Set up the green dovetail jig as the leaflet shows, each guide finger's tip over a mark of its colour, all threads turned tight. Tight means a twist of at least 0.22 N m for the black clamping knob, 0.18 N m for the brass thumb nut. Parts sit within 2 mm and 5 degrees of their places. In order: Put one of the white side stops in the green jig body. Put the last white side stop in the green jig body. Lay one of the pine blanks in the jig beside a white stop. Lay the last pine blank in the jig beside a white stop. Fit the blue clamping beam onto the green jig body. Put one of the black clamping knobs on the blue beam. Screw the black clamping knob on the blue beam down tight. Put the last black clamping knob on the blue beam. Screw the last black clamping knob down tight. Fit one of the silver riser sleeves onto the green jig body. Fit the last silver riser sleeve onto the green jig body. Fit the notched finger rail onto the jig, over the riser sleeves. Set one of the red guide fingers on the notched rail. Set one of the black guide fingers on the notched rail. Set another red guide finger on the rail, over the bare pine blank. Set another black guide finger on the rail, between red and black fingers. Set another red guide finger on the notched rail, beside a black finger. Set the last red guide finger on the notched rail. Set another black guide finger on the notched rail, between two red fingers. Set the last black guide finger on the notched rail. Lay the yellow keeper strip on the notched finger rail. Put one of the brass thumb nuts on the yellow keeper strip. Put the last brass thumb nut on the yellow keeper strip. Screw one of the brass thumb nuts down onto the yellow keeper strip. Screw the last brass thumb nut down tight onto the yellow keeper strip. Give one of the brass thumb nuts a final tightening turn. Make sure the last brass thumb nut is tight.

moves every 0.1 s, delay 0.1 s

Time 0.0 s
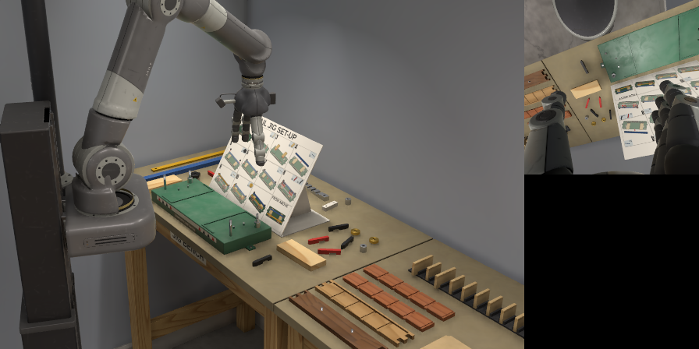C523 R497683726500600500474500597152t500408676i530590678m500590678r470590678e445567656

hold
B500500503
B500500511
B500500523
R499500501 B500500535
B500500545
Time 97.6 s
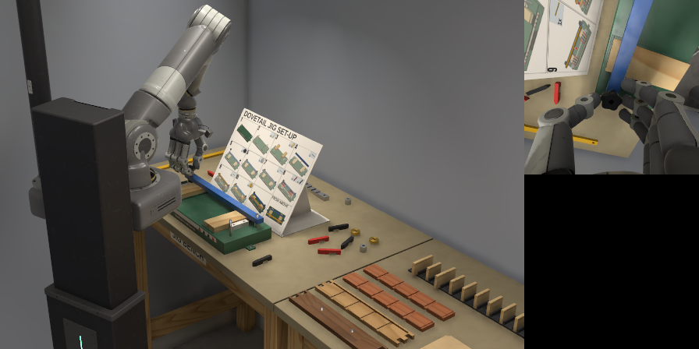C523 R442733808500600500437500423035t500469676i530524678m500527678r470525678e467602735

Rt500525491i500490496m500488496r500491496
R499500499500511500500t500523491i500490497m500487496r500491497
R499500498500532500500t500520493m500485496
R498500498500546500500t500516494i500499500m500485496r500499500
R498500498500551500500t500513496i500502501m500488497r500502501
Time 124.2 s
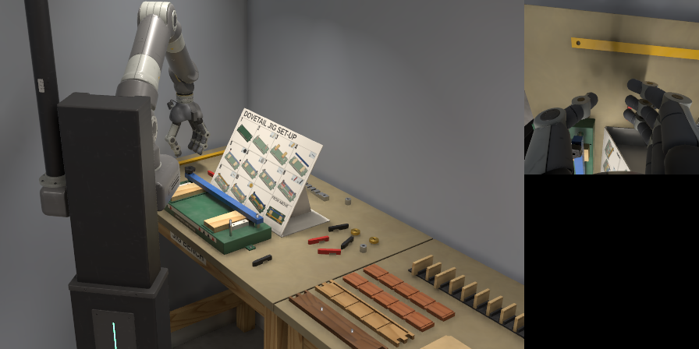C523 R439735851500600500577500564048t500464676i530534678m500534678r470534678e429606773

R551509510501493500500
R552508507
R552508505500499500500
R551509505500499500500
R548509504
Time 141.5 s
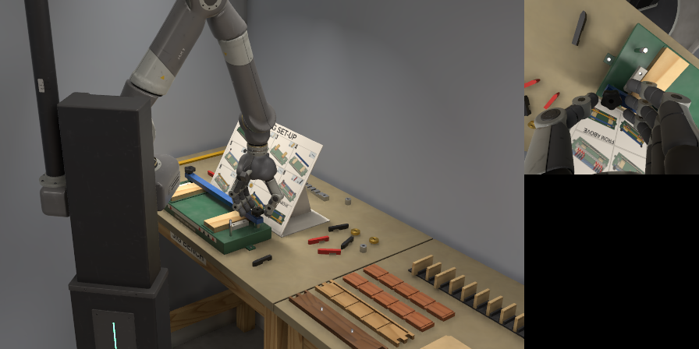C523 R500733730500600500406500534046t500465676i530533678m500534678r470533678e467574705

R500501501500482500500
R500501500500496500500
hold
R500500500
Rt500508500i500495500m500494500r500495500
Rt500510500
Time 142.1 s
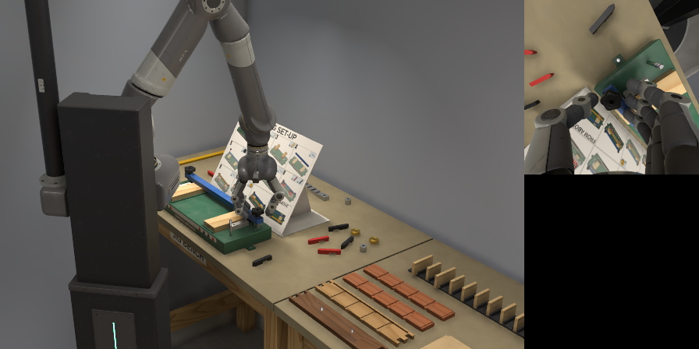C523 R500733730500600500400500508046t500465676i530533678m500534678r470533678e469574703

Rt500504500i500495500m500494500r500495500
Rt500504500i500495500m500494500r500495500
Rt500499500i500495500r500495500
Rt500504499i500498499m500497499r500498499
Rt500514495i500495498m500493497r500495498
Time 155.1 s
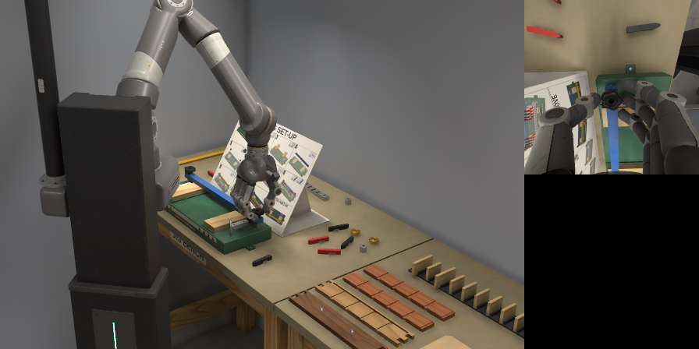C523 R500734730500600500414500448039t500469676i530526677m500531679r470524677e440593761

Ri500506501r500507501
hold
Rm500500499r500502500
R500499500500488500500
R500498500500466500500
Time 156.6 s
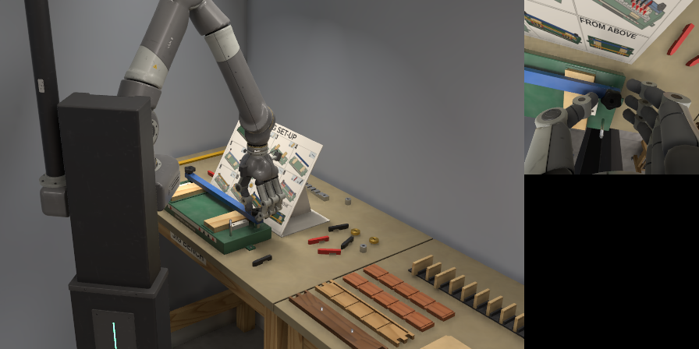C523 R500733730500600499580499440046t500464676i530533678m500534678r470533678e451578737

R500500500500448501500
R499500499500449501500
R500500500500449500500
R500500500500449500500
R500500500500448500500
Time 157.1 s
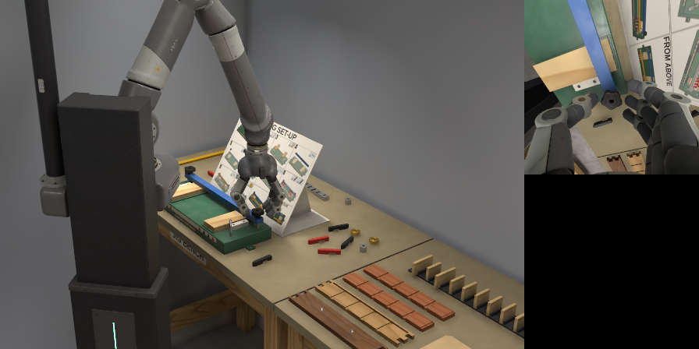C523 R500733730500600500593500536046t500464676i530533678m500534678r470533678e457575727

R500500500500448501500
R500500499500449501500
R500500500500449500500
R500500500500449500500
R500499500500449500500
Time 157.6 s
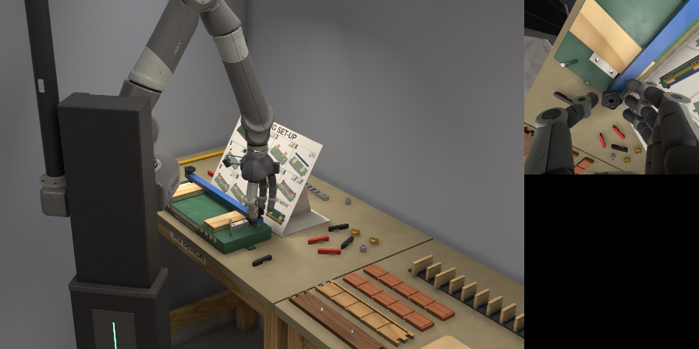C523 R500733730500600500519500598046t500464676i530533678m500534678r470533678e461574718

R500499500500448500500
R500500500500449501500
R500501500500449501500
R500500500500448500500
R500501500501449500500
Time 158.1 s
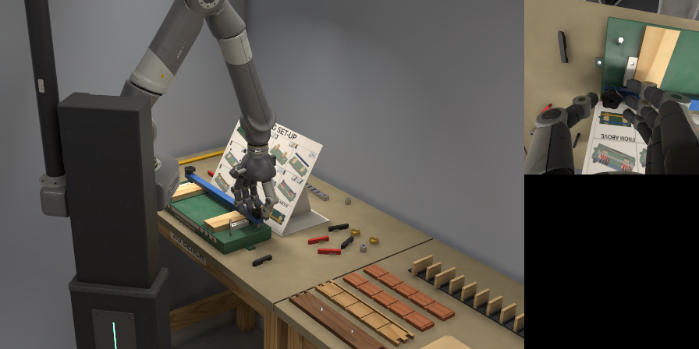C523 R500733730500600500427500568046t500464676i530533678m500534678r470533678e466574709

R499502500500449500500
R500503500500461500500
R500502500500482500500
R500500500
hold
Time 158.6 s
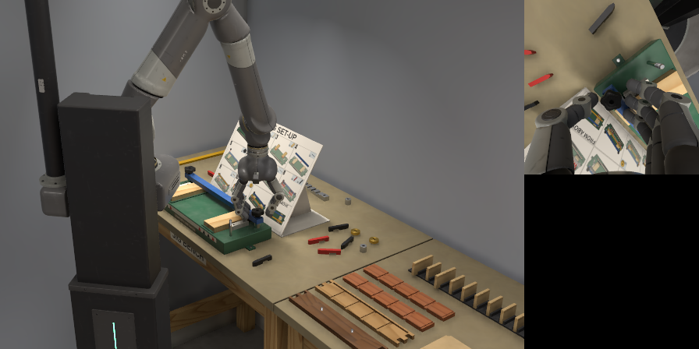C523 R500734730500600500400500508046t500464676i530533678m500534678r470533678e469575703

hold
Rt500506499i500495500m500492500r500495500
Rm500490500
Rt500506500i500495500m500496500r500495500
Rt500505500i500495500m500496500r500495500
Rt500504500i500495500m500501500r500495500
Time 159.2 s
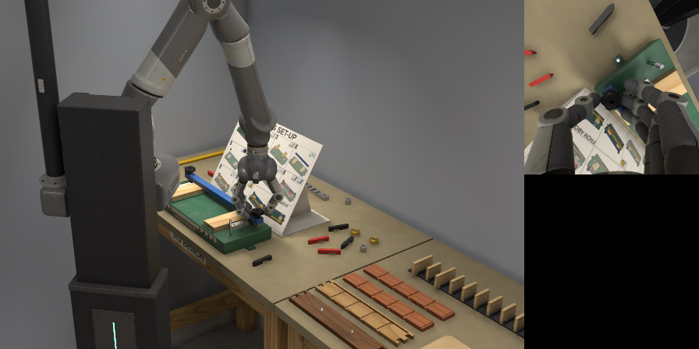C523 R500734730500600500400500509034t500469676i530528678m500527678r470529678e469575703

Rt500504499i500498500m500498500r500499500
Rt500513496i500495498m500492498r500495498
Rt500521492i500491497m500487496r500491497
R499500500500512500500i500492497r500492497
R498500500500533500500t500519493i500494498m500486496r500494498
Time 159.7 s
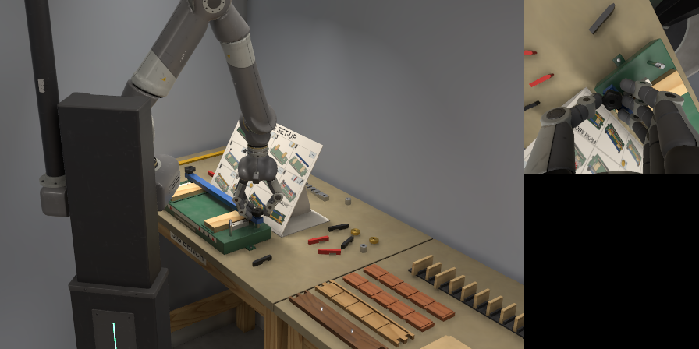C523 R501734730500600500400500509030t500474675i530521676m500527678r470521676e469575703

R498500500500548500500t500516495i500498500r500498500
R498499500500552500500t500513496i500500501m500486497r500500501
R498499501500553500500t500512496i500502501m500489497r500502501
R498500501500553500500t500510497i500503501m500490498r500503501
R498500501500552500500t500508498i500503501m500491498r500503501e491499519
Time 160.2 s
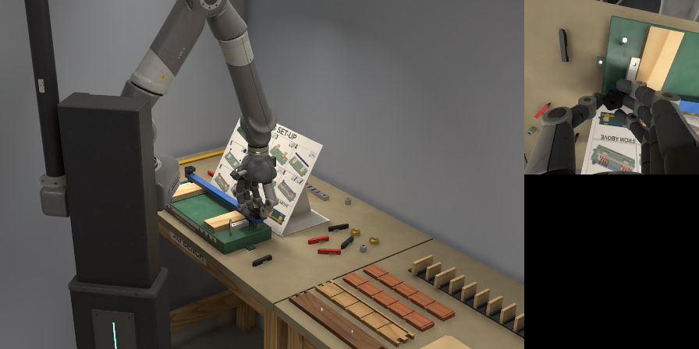C523 R501734730500600500440500580030t500474675i530517676m500528678r470517676e467574709

R499500502500553500500t500506498i500503501m500492498r500503501
R499500502500553500500i500503501r500503501
R499500501500553500500t500506498m500492498
R500500501499553500500
R500500501499552500500t500507498m500491498
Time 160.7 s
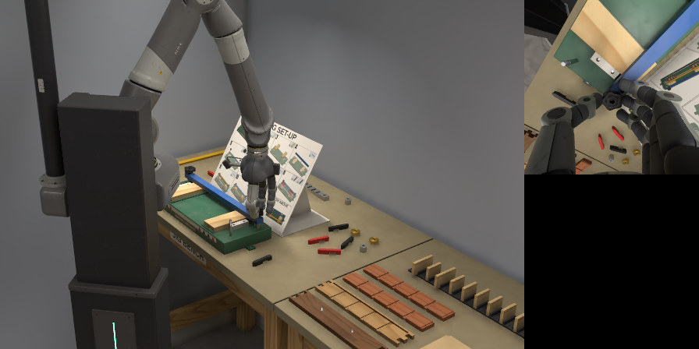C523 R500734730500600501536500593031t500473676i530521677m500527678r470521677e462574718

R500500501500552500500
R500500501500552500500t500508498i500499500r500499500
R500500501500552500500
R500500501500552500500
R501500500500552500500
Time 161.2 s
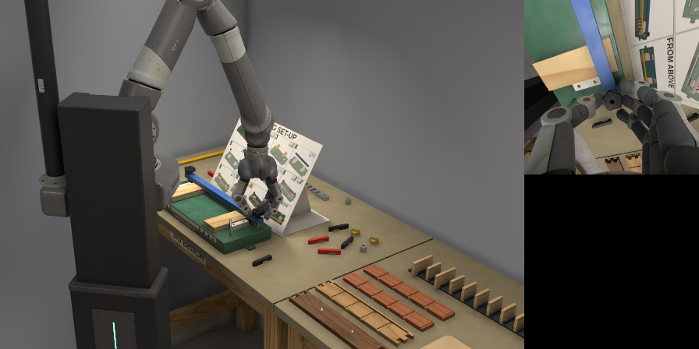C523 R500734730500600500598500519031t500473676i530520677m500527678r470521677e458576727

R501500500500551500500
R501500500499552500500t500506498i500501500m500492498r500501500
R500500500499552500500m500493498
R500500500500552499500t500505498i500502500r500502500
R500500499500552499500
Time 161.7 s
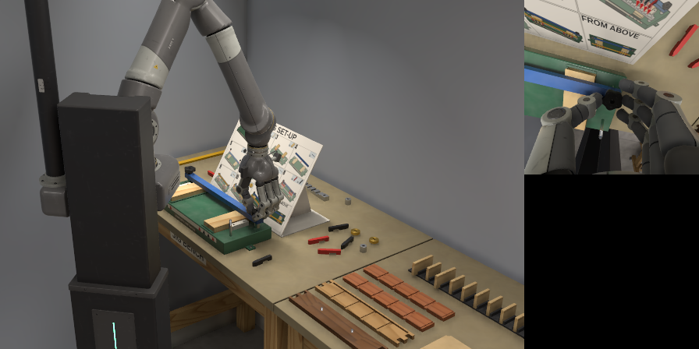C523 R500734730500600500568500427031t500473676i530521677m500527678r470521677e452579739

R500500499500551500500t500506498i500501500m500492498
R500500500500551500500t500510497i500498500m500491498r500498500
R500500500500552500500t500512496i500497499m500490497r500497499
R500500499500552500500
R500500499500552500500m500489497
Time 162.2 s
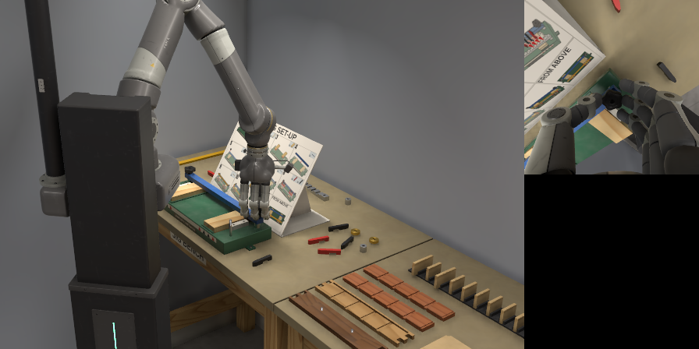C523 R500734730500600500474500403030t500473676i530520677m500527678r470521677e445585751

R499499499500552500500t500510497m500490497r500499500
R499499499500540500500
R499500499500518500500
Rt500509497r500501500
Rt500509498i500500501
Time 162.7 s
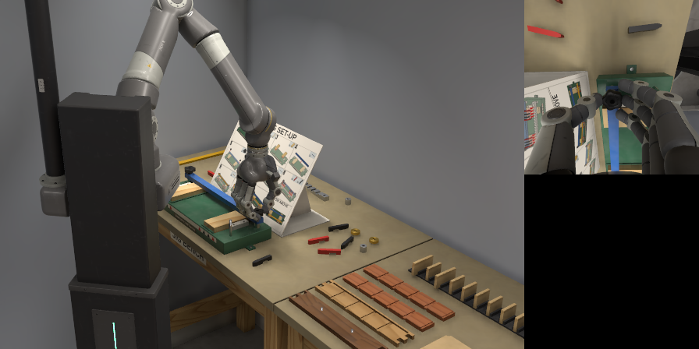C523 R501734730500600500414500449030t500473676i530519676m500527678r470519676e440593761

Rt500508498
Rt500504499m500495499
Rt500500499i500500499m500500501r500499500
Rt500499500i500501499m500502500r500501500
Rt500498499i500503499m500503499r500503500
Rt500497499i500505500m500504499r500504500
Rt500493500i500510501m500507500r500510501
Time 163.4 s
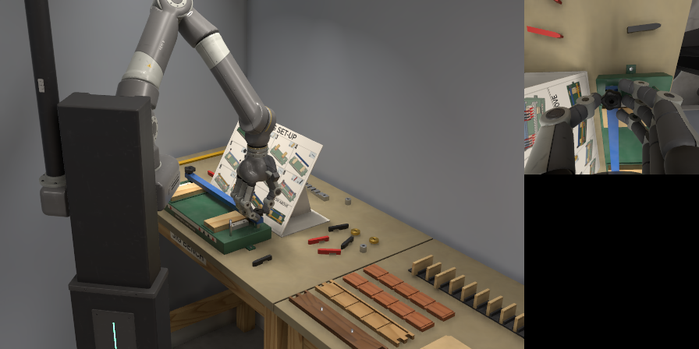C523 R500734730500600500414500448035t500471676i530520676m500528678r470521676e440593761

Rt500493500i500510501m500504500r500510501
Rt500496500i500508501r500508501
Ri500505501
Rr500502501
R500499500500489500500
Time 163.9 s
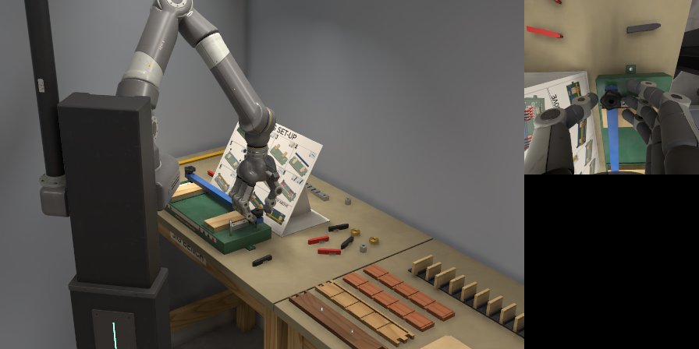C523 R500734730500600500414500448046t500464675i530532677m500534678r470532677e440593761

R500498500500468500500
R500498500500454500500
R500498500500451500500
R500499500500451500500
R500500500500451500500
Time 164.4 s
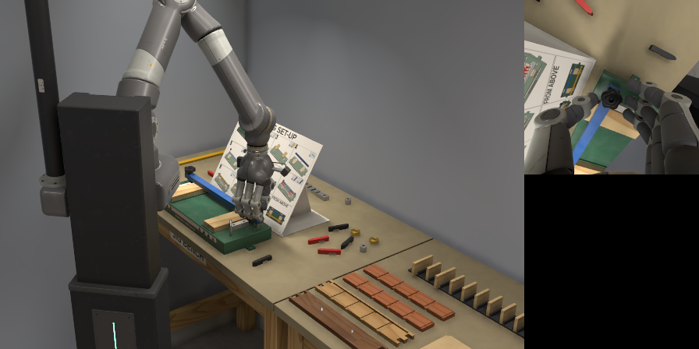C523 R500733730500600500460500408046t500464675i530533678m500534678r470533678e443586753

R500500500500450500500
R500500500500450500500
R500500500500451500500
R500499500500451500500
R500499500500450500500
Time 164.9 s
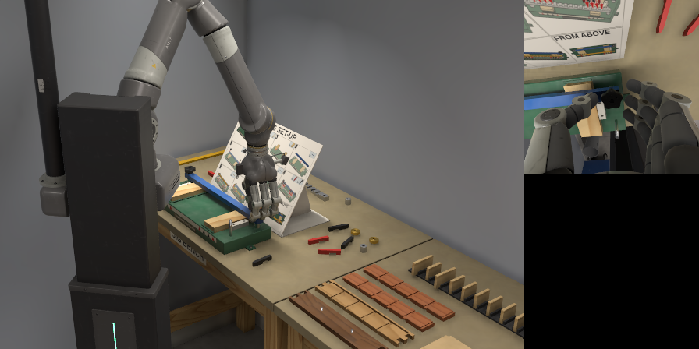C523 R500733730500600500553500415046t500464675i530533678m500534678r470533678e450579741

R500500500500451500500
R500500500500451500500
R500500499500451500500
R500500500500451501500
R500500500500451501500
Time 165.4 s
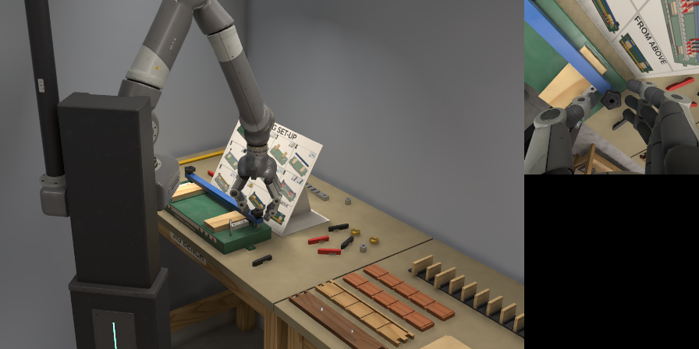C523 R500733730501600500600499495046t500464675i530533678m500534678r470533678e456576730

R500500500500451500500
R500500500500451500500
R500499500500451500500
R500500500500450500500
R500500499500451500500
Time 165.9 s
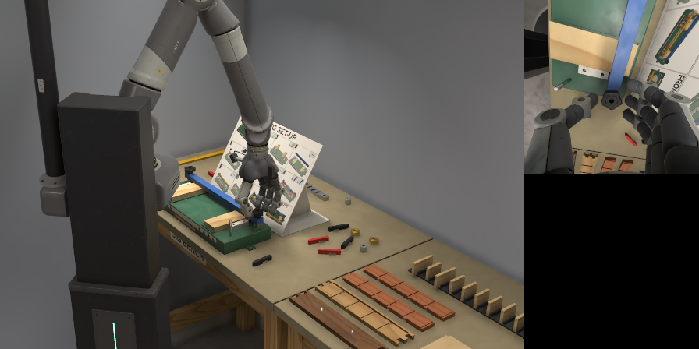C523 R500733730500600500560500580046t500464675i530533678m500534678r470533678e460574721

R500500500500451500500
R500500500500451500500
R500500500500451500500
R500501500500451500500
R500502500500451500500
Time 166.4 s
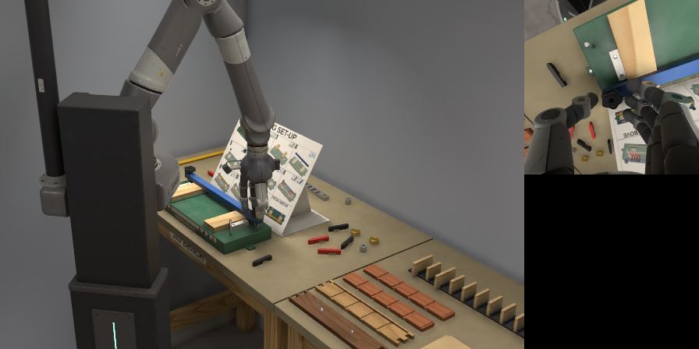C523 R500733730500600500469500595046t500464675i530533678m500534678r470533678e464574713

R500502500500462500500
R500501500500483500500
hold
R500500500500500500500
hold
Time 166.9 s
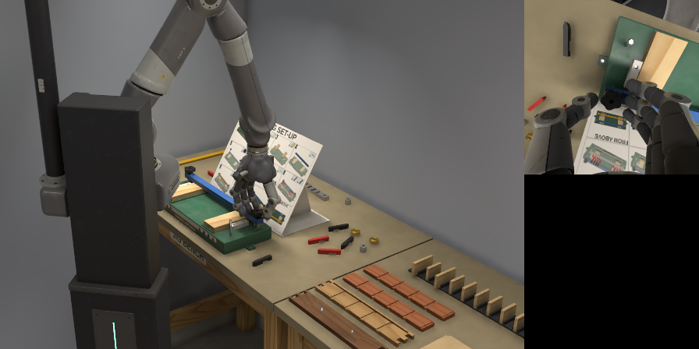C523 R500734730500600500424500565046t500464675i530533678m500534678r470533678e467574709

hold
Rt500504500i500496500m500495500r500495500
hold
Rt500504500i500496500m500495500r500495500
Rt500504500i500496500m500495500r500495500
Rt500504500i500496500m500495500r500495500
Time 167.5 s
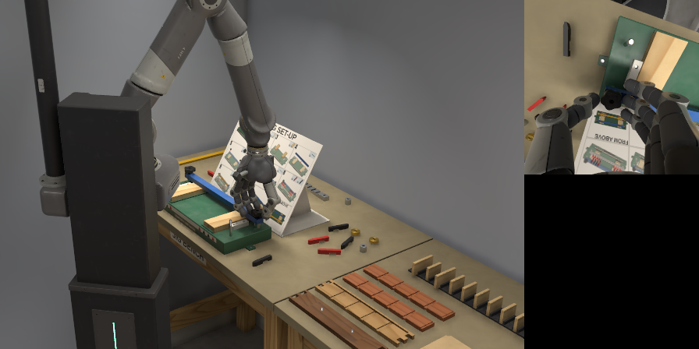C523 R500734730500600500424500565038t500468675i530529678m500529678r470528678e467574709

Rt500504500i500496500m500495500r500495500
Rt500504501i500496501m500500499r500495500
Rt500499500i500496500r500495500
Ri500495500r500495500
Ri500495500r500495500
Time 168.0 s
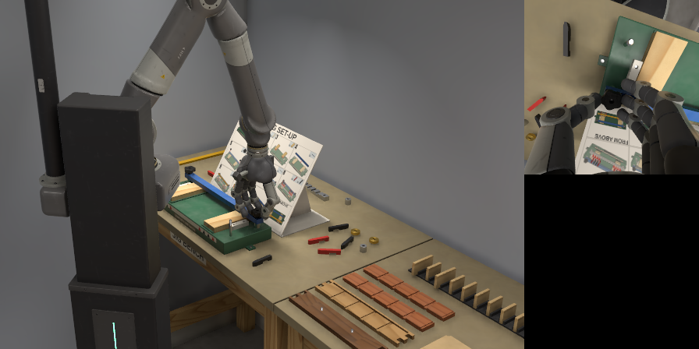C523 R500734730500600500424500565033t500471676i530524678m500528678r470521678e467574709

Ri500495500m500501500r500495500
Ri500495500r500495500
Ri500495500r500495500
Ri500495500r500495500
Ri500495500r500495500
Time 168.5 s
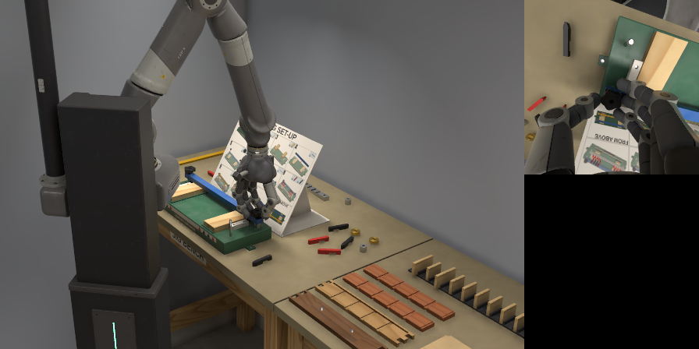C523 R500734730500600500424500565035t500470676i530516678m500528678r470514678e467574709

Ri500495500r500495500
Ri500495500r500496500
Ri500495500
Rt500509498i500496498m500496499r500496498
Rt500503501i500498500m500498501r500499500
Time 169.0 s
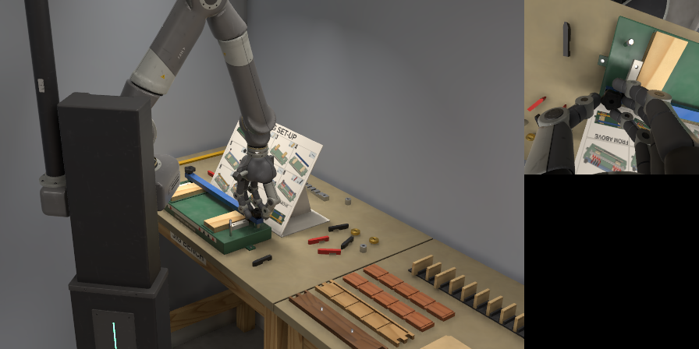C523 R500734730500600500424500565036t500470676i530509678m500528678r470507678e467574709

Rt500499500i500499500m500496500
Rt500506498i500498499m500497499r500497499
Rt500516494i500493496m500492497r500492496
Rt500525490i500488494m500488496r500488494
R499500500500512500500i500491496
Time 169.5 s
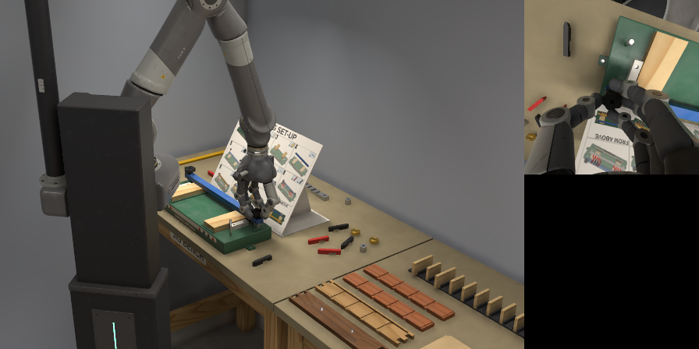C523 R501734730500600500424500565030t500474675i530503675m500527678r470501675e467574709

R498500501500532500500i500494498m500485496r500494498
R497500502500545500500t500521492m500483496
R498499502500549500500i500498500
R498499503500550500500m500483495
R499500503500550500500m500482495r500499500
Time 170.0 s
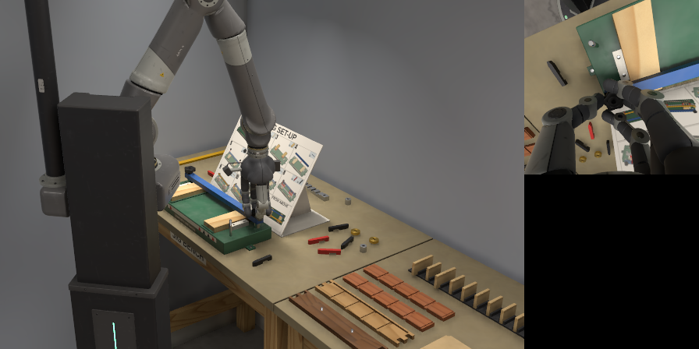C523 R501734729500600500484500599029t500476675i530495672m500529678r470493672e465574713

R499500503500550500500i500499500e491501520
R500500503500550500500
R501500503499550500500
R501499503499550500500
R502499503500550500500m500481495
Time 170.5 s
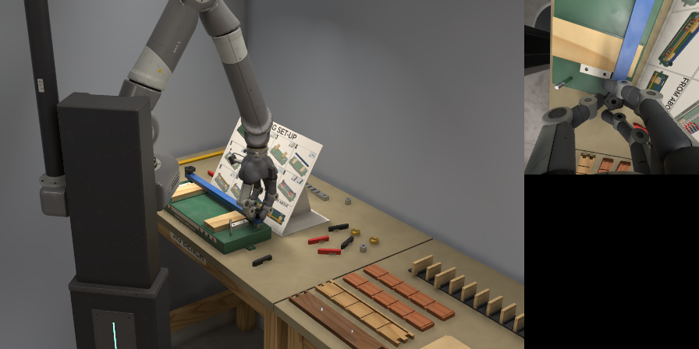C523 R500734729500600500572500570029t500476675i530494672m500529678r470492672e461575722

R502500503500550500500
R502500502500550500500
R503499502500550500500
R503499501500550500500
R503500500500550500500
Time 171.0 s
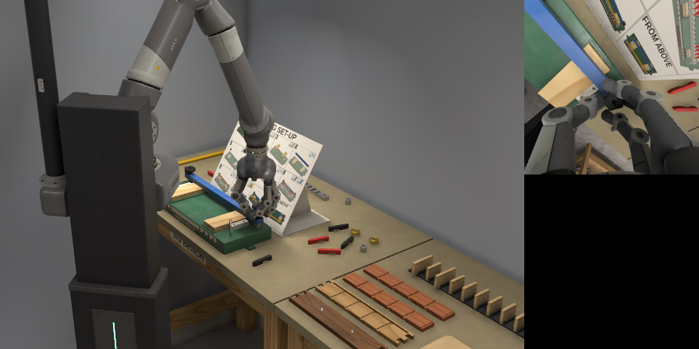C523 R499734730500600500598500481029t500476675i530493672m500529678r470492672e456576731

R503500500499550500500
R503499499499550500500
R502499499500550500500
R502499498500551500500
R502499497500540500500
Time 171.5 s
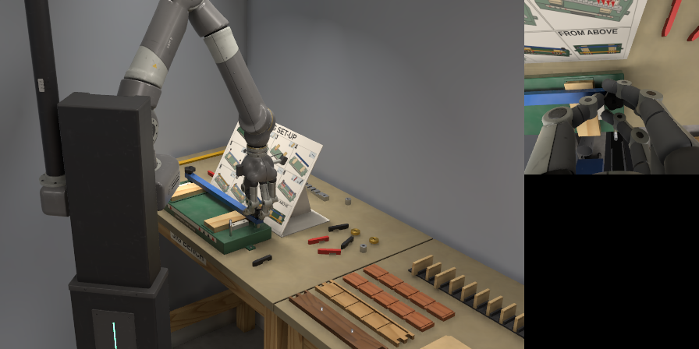C523 R500734731500600500542500409029t500476675i530493672m500529678r470492672e450580742

R501499497500519499500
R501500497
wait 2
Rt500511497m500490498r500499500
Rt500499500m500499500r500501500
Rt500499500i500502500m500501500r500502500
